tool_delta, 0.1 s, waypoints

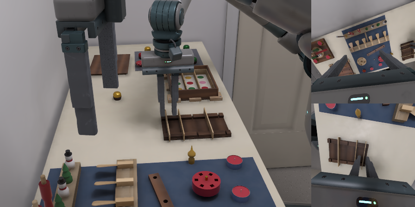R 21 505 885, 1 100 0, -100 1 -6, 20. L -88 261 491, 0 100 0, 12 0 99, 128. Base. Camera 563, -1 48 88, 100 3 0

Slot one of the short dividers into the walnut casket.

R502501506499501500500 L500500500500500500500 B500500500
